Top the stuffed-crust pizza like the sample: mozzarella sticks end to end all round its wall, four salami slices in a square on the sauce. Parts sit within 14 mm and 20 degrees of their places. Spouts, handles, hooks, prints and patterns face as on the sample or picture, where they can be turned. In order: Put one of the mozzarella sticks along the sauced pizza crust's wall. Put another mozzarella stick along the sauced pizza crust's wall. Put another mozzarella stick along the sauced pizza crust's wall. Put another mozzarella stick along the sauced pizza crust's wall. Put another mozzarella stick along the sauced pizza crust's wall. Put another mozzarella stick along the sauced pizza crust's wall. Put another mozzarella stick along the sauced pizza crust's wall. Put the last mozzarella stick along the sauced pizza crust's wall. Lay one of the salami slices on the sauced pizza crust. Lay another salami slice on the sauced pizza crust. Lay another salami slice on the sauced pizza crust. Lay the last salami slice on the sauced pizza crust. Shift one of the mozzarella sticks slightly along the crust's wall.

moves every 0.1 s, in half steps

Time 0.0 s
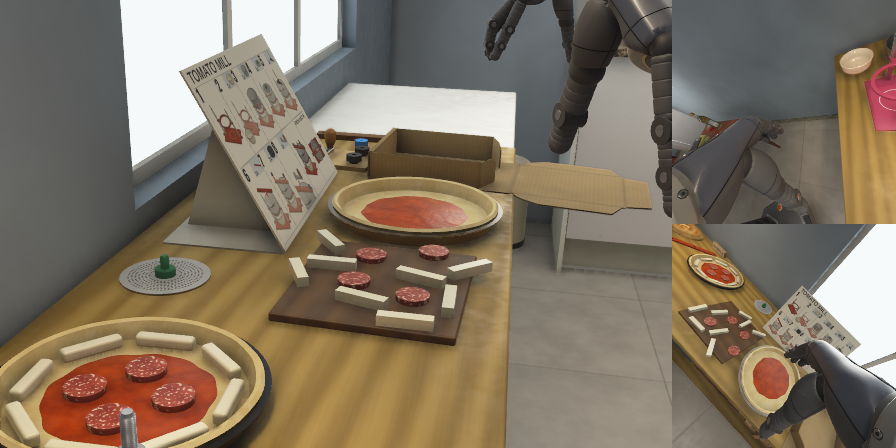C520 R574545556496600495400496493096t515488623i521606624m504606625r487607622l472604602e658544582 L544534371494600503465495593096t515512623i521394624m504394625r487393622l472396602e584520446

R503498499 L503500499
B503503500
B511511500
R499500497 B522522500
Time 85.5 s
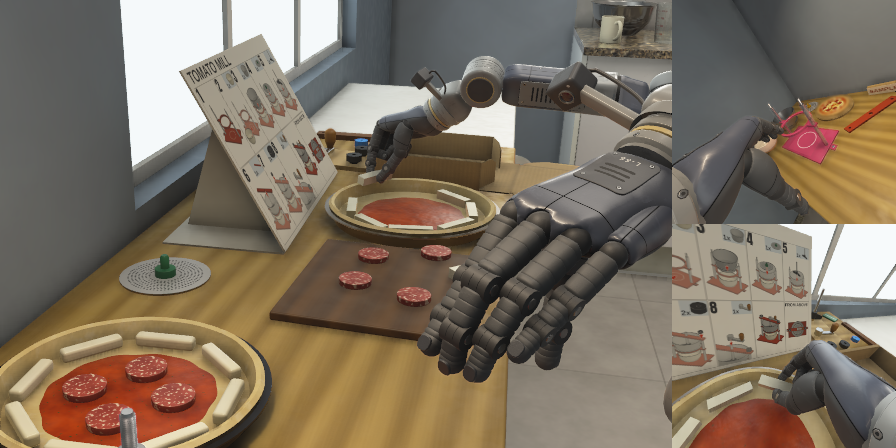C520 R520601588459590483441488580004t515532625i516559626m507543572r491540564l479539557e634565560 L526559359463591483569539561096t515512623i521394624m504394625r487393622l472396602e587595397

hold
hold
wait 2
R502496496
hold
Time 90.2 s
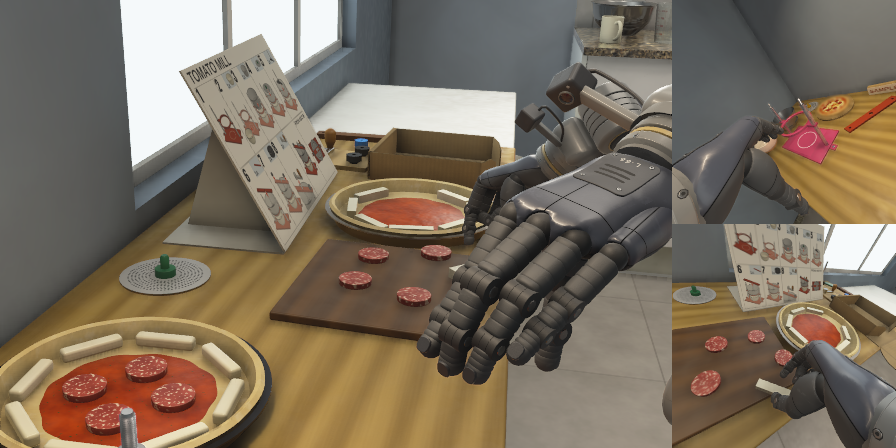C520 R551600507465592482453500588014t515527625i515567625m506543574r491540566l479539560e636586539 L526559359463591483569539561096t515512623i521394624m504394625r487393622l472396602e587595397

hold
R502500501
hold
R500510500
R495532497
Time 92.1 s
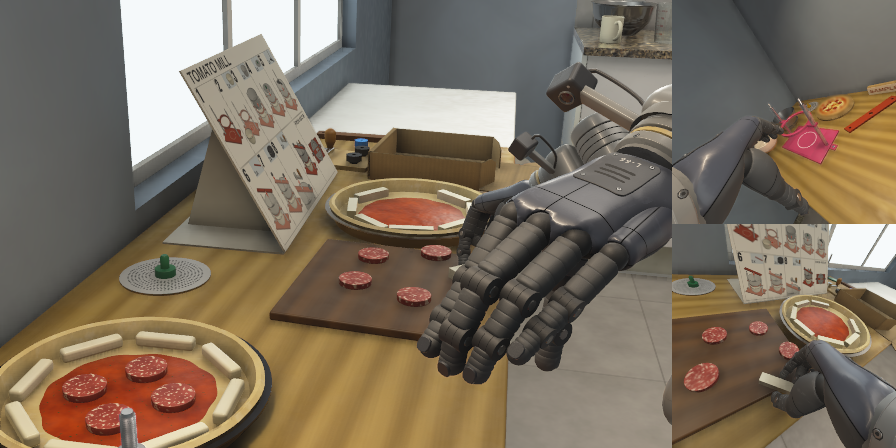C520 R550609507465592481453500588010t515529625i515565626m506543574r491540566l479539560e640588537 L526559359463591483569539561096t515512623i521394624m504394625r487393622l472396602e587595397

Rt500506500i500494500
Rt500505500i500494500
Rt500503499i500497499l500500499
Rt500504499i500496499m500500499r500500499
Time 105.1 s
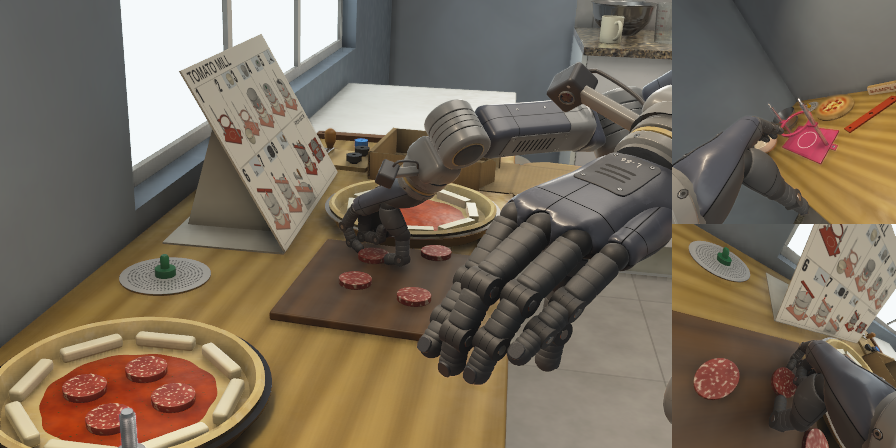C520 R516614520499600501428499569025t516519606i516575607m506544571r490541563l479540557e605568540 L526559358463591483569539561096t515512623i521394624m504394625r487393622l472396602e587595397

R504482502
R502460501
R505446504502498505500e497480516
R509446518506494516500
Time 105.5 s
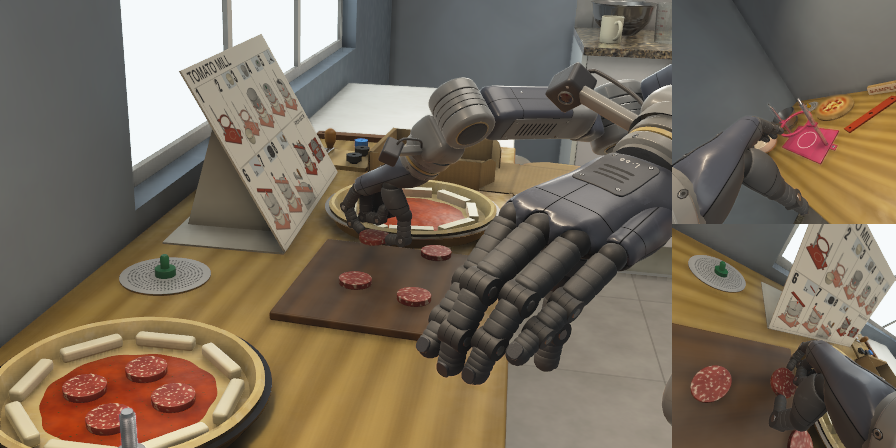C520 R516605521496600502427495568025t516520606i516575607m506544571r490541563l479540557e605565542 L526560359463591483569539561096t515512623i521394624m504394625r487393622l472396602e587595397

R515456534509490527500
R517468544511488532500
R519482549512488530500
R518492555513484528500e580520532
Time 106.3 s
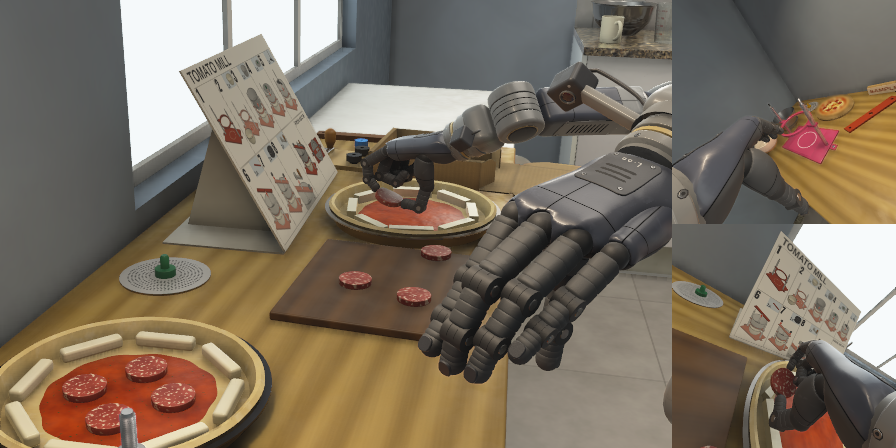C520 R523600547469595511417468545025t516520606i516575607m506544571r490541563l479540557e633567558 L526559359463591483569539561096t515512623i521394624m504394625r487393622l472396602e587595397

R509512560494482471500e496434540
R507514550493486468500e483434532
R506518547492488470500e475444519
R506522543492490471500e473460509
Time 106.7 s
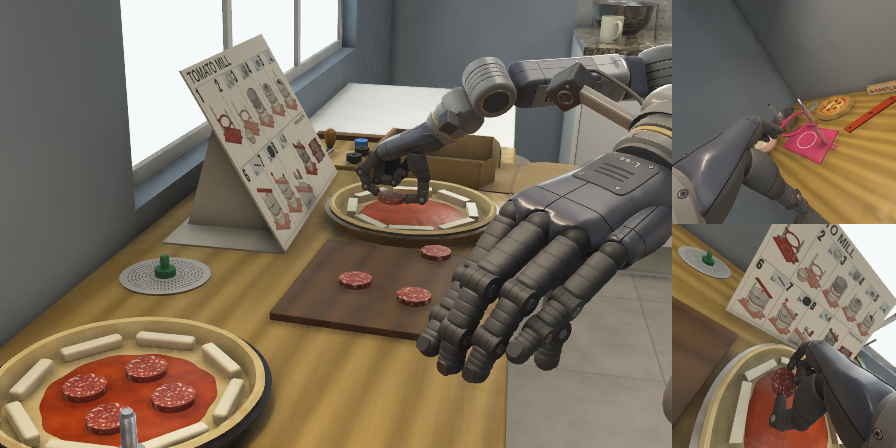C520 R524604557489599504408488537025t516520606i516575607m506544571r490541563l479540557e631554565 L526559359463591483569539561096t515512623i521394624m504394625r487393622l472396602e587595397

R507522537492492476500e474474503
R506514520495496487500e484486501
hold
hold
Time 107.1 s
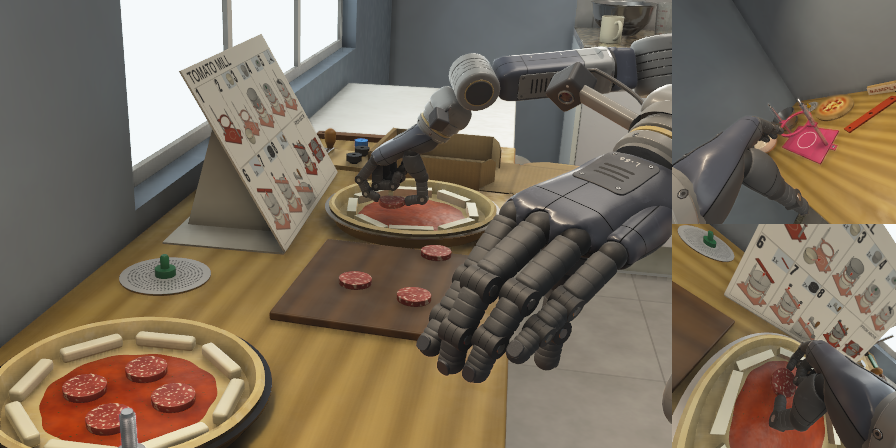C520 R525607562500600500406500534025t516520606i516575607m506544571r490541563l479540557e628550566 L526559359463591483569539561096t515512623i521394624m504394625r487393622l472396602e587595397

R502498496500500500500
hold
hold
hold
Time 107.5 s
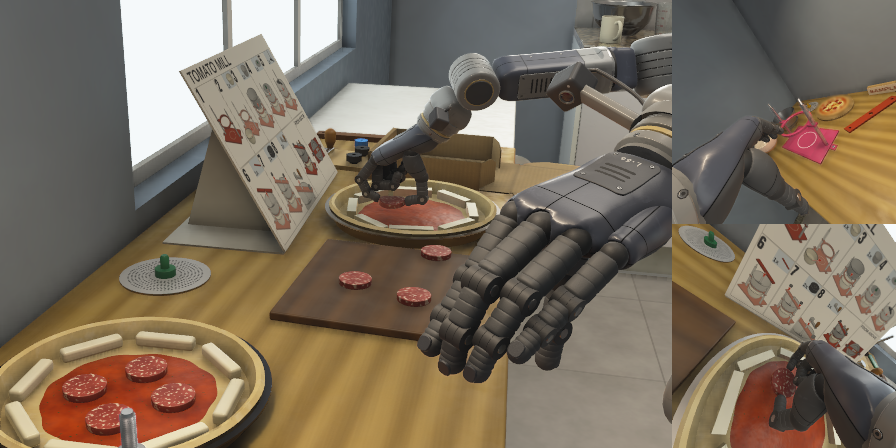C520 R525607562500600500406500534025t516520606i516575607m506544571r490541563l479540557e628550566 L526559359463591483569539561096t515512623i521394624m504394625r487393622l472396602e587595397

R503516499
R503532499
R501532498
R501520498
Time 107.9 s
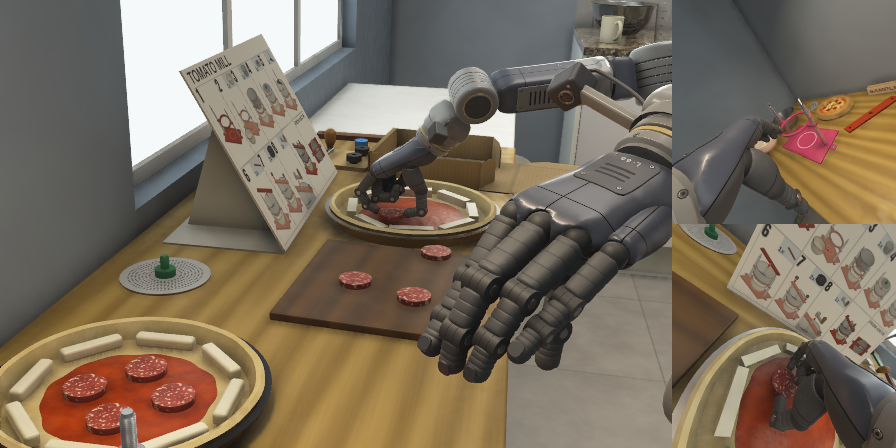C520 R525613562500600500406500534025t516520606i516575607m506544571r490541563l479540557e628553564 L526559359463591483569539561096t515512623i521394624m504394625r487393622l472396602e587595397

R501510498
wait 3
R503498499
hold
R503496499t500498501i500502501m500500501r500500501l500499501
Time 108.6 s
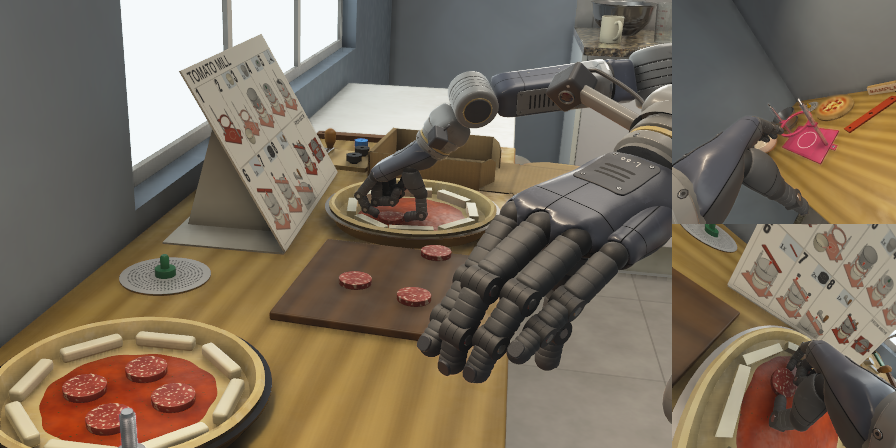C520 R525614562500600500406500534025t516520606i516575607m506544571r490541563l479540557e628554564 L526559359463591483569539561096t515512623i521394624m504394625r487393622l472396602e587595397

R501494498t500496502i499504502m500500503r500500502l500500502
Rt500495502i499504502l500500502
Rr500500502
Rm500500501
Rl500499501
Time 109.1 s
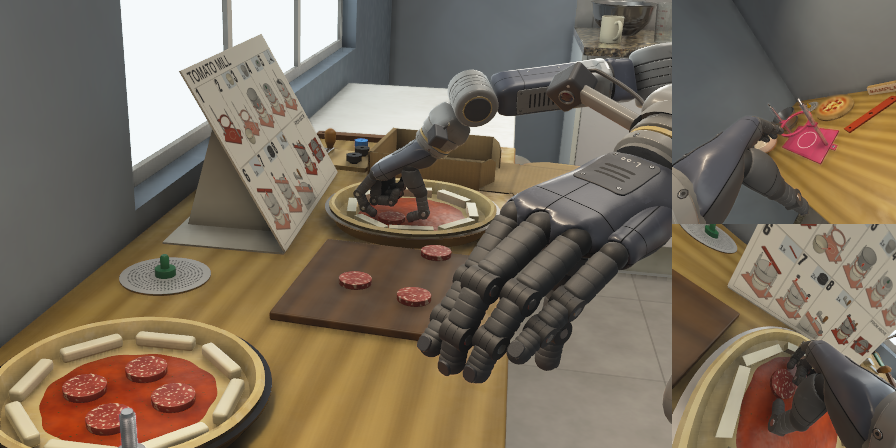C520 R525614562500600500406500534032t516515608i516579609m506544574r490541565l478540559e628553564 L526559359463591483569539561096t515512623i521394624m504394625r487393622l472396602e587595397

R503486499
R503462499
R504444482500498509500l501500500e512480512
R507438452504492520500
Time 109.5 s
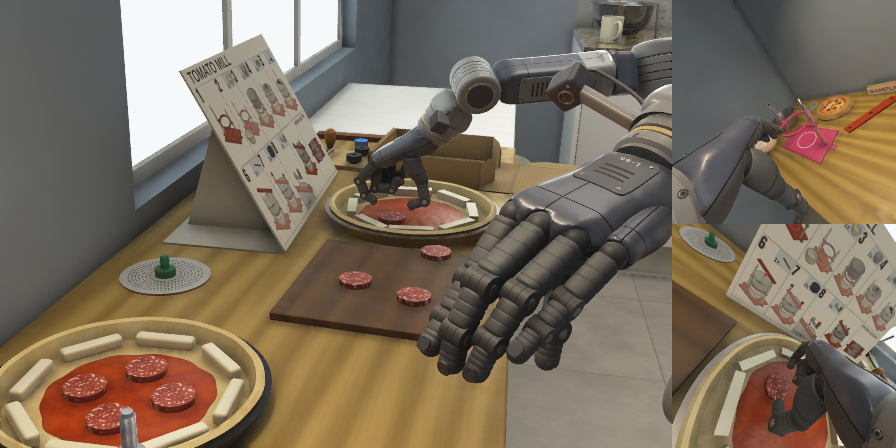C520 R525607560497600500406497533032t516514608i516579609m506544574r490541566l478539560e629551566 L526559359463591483569539561096t515512623i521394624m504394625r487393622l472396602e587595397

R509450431508490529500
R510470418509488533500
R509488411509486531500
R508498404510486529500
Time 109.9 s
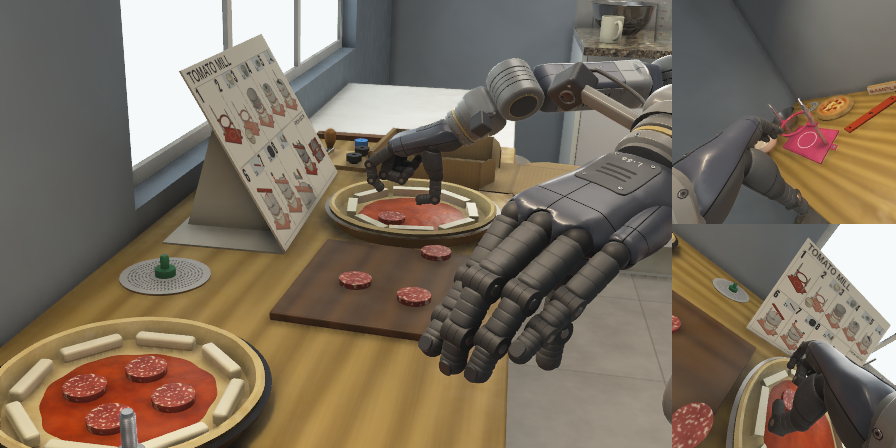C520 R526599544475597506406474524032t516514608i516579609m506544574r490541566l479539560e637559564 L526559359463591483569539561096t515512623i521394624m504394625r487393622l472396602e587595397

R507500399510484525500e514560467
R506498396508482515500e496542471
R505498393506482501500e469518481
R504500395503482488500e440492491
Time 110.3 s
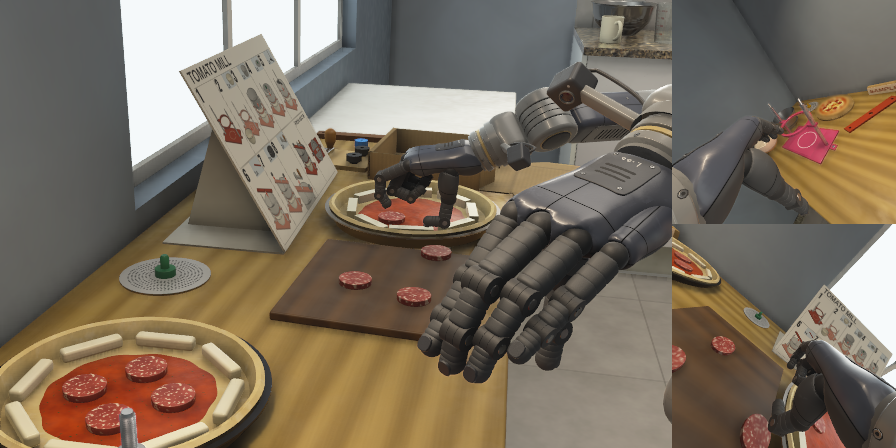C520 R527599521463593507408463510032t516514608i516579609m506544574r490541566l479539560e636568558 L526559359463591483569539561096t515512623i521394624m504394625r487393622l472396602e587595397

R501502401501482479500e420474495
R499504406499484470500e410466490
R499508411496486467500e410466479
R500516413496488467500e415472470
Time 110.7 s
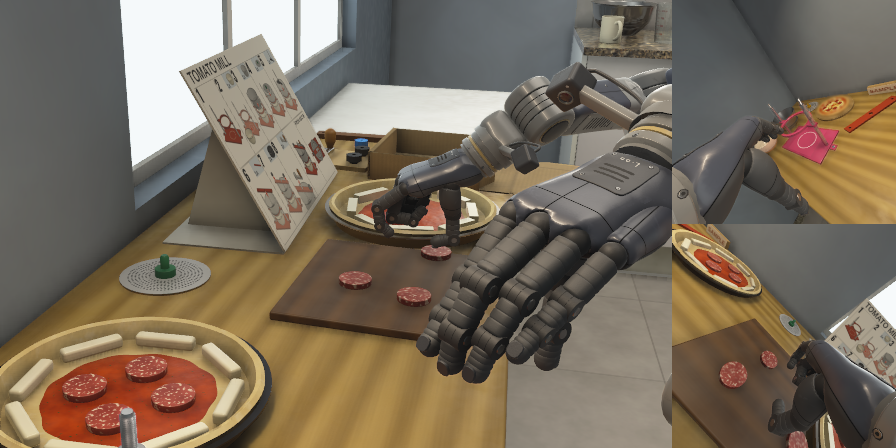C520 R527600500482598503402482499032t516514608i516579609m506544574r490541566l479539560e618562555 L526559359463591482569539561096t515512623i521394624m504394625r487393622l472396602e587595397

R502522423496490471500e430482466
R501524438496492480500e451494468
R501518461496494489500e473498478
R503508484498498495500
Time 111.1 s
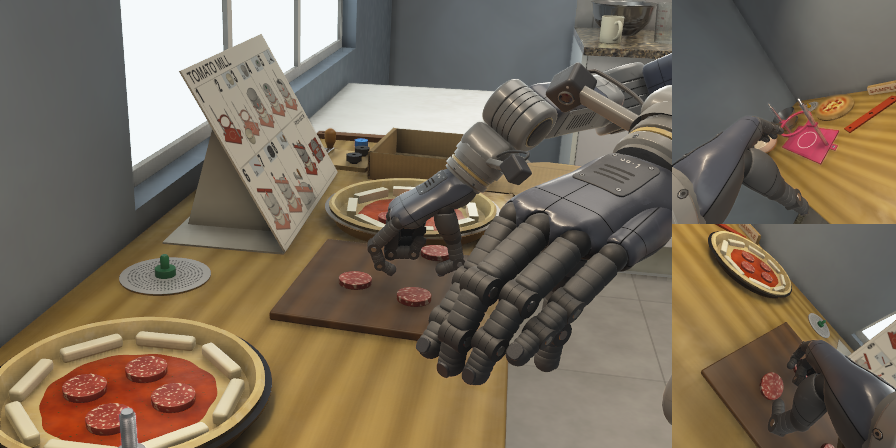C520 R527605487497600500400497493032t516514608i516579609m506544574r490541566l479539560e607560549 L526560358463591483569539561096t515512623i521394624m504394625r487393622l472396602e587595397

R503500499
hold
hold
hold
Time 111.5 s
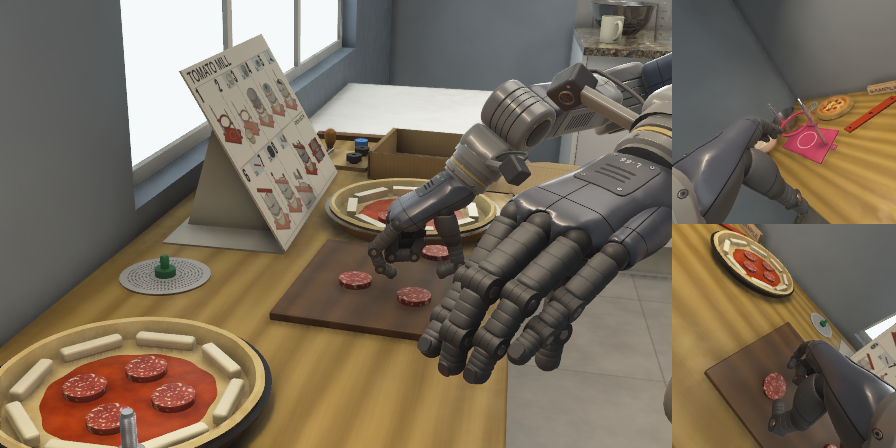C520 R528606486499600500400499493032t516514608i516579609m506544574r490541566l479539560e606560548 L526560359463591483569539561096t515512623i521394624m504394625r487393622l472396602e587595397

R502516501
R502534501
R502536501
R503528499
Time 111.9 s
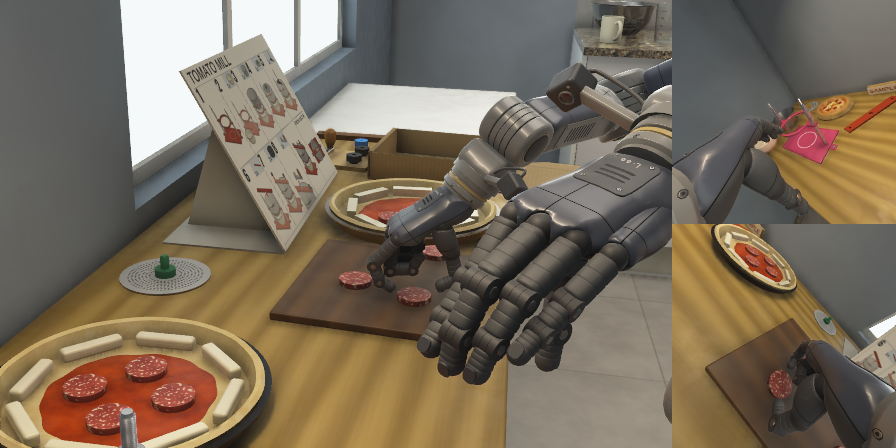C520 R527611486499600500400499493032t516514608i516579609m506544574r490541566l479539560e608563547 L526560359463591483569539561096t515512623i521394624m504394625r487393622l472396602e587595397

R502518501
R503510499
R502508501i500501500
hold
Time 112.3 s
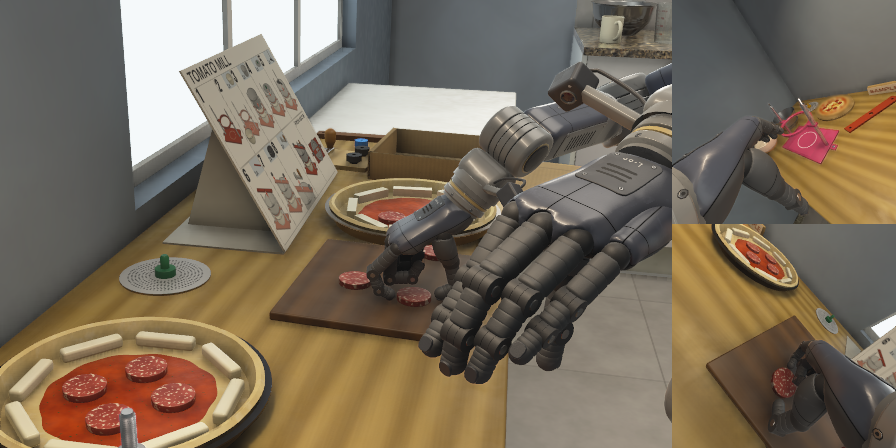C520 R527613486498600500400498493032t516515608i516579609m506544574r490541566l479539560e608564547 L526559359463591483569539561096t515512623i521394624m504394625r487393622l472396602e587595397

R502506501500500500500
hold
Rt501504499i501496499
Rt501511499i501489499
Rt500502500i500498500m500500499r500500499l500500499
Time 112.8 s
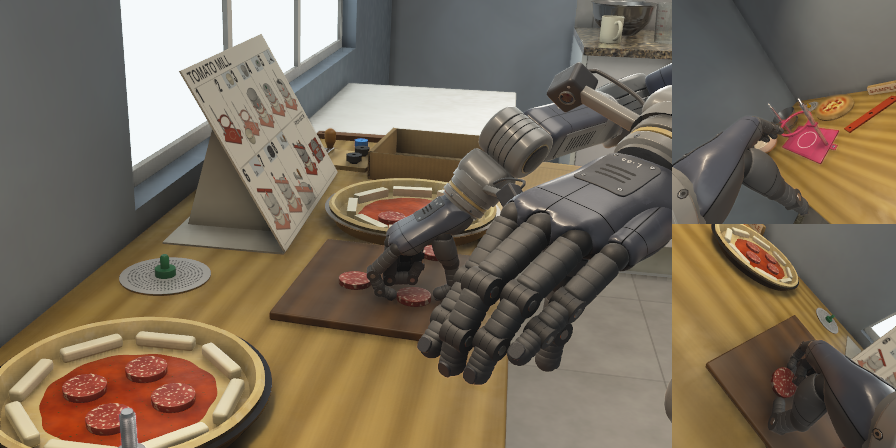C520 R527614487498600500400498493027t516518607i516575608m506544574r490541566l479539560e608564547 L526560359463591483569539561096t515512623i521394624m504394625r487393622l472396602e587595397

R503504499t500502499i500499499m500500498r500500498l500500498
Rt500501499i500500499m500500497
Rr500500498
hold
hold
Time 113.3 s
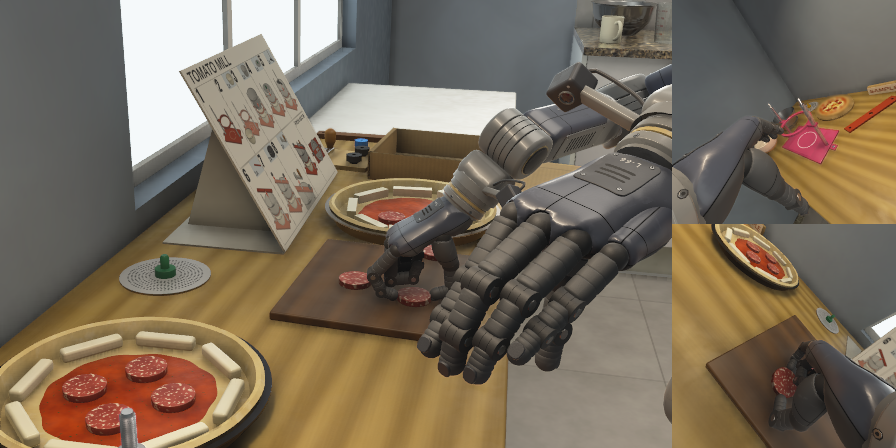C520 R527614486498600500400498493024t516520606i516575607m506544571r490541563l479539558e608564547 L526559359463591483569539561096t515512623i521394624m504394625r487393622l472396602e587595397

hold
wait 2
Re508524488
Ri500498500m500500499l500501499e519548474
Re526560464
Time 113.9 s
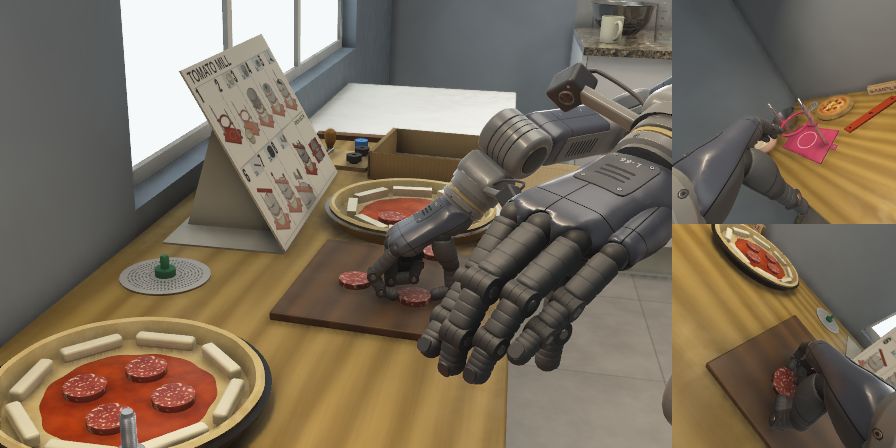C520 R527614486498600500400498493024t516520606i516575607m506544571r490541563l479539557e610569544 L526559359463591483569539561096t515512623i521394624m504394625r487393622l472396602e587595397

Re525558457
Re524554454
Re523548453
Re520544450
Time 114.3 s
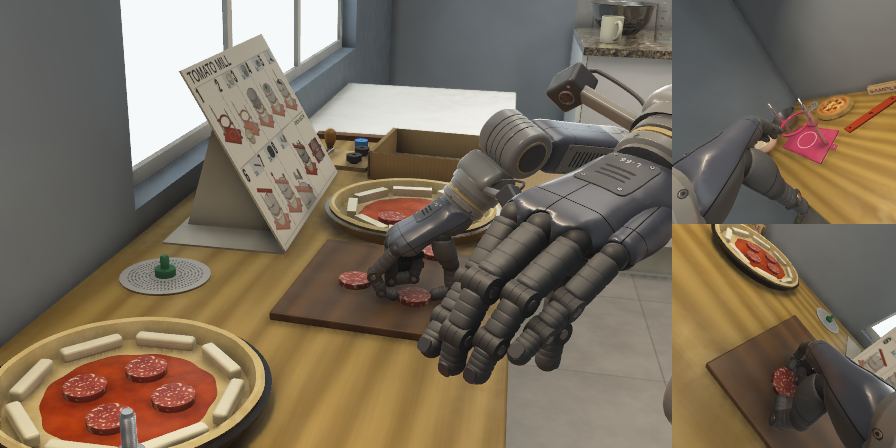C520 R527614486498600500400498493024t516520606i516574607m506544570r490541563l479540557e616581535 L526559359463591483569539561096t515512623i521394624m504394625r487393622l472396602e587595397

Re518540449
Re517534451
Re515530450
Re513526451
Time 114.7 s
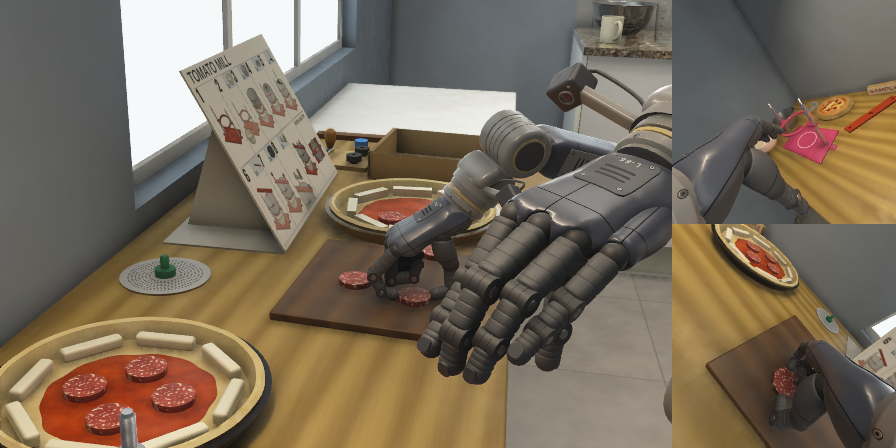C520 R527614486498600500400498493024t516520606i516574607m506544570r490541563l479540557e620588525 L526559359463591483569539561096t515512623i521394624m504394625r487393622l472396602e587595397

Re512522452
R503498499e507516461
R503490499e499506479
R502474501
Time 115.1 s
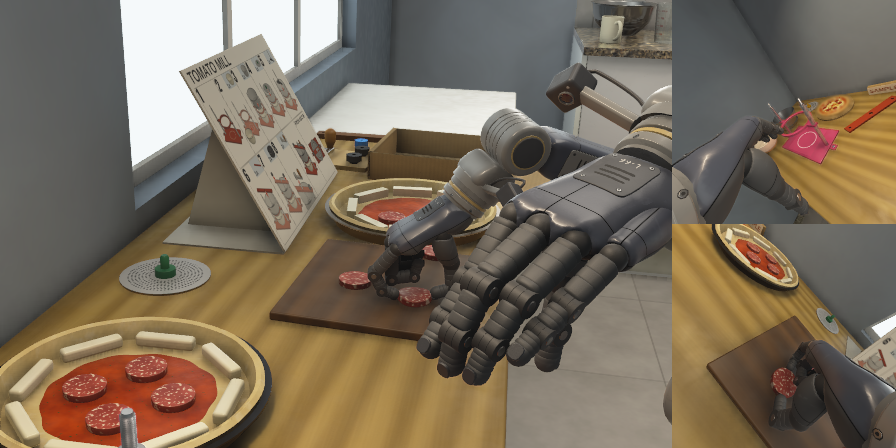C520 R527613486499600500400499493024t516520606i516574607m506544570r490541563l479540557e621592517 L526560358463591483569539561096t515512623i521394624m504394625r487393622l472396602e587595397

R503454504
R506444516501498507500
R512444544505494518500
R521454568508490526500
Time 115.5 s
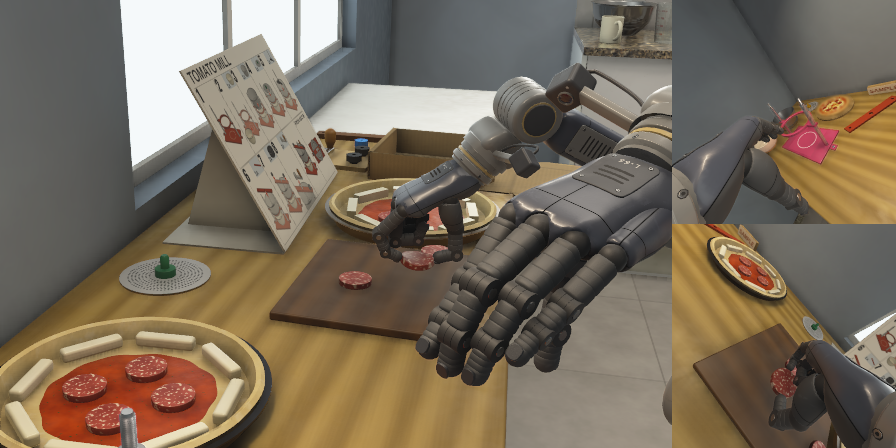C520 R528601493490599502401490490024t516520606i516574607m506544570r490541563l479540557e621591519 L526560358463591483569539561096t515512623i521394624m504394625r487393622l472396602e587595397

R526472579508488530500
R525488586509488531500
R523498591512486530500
R523502595512484526500
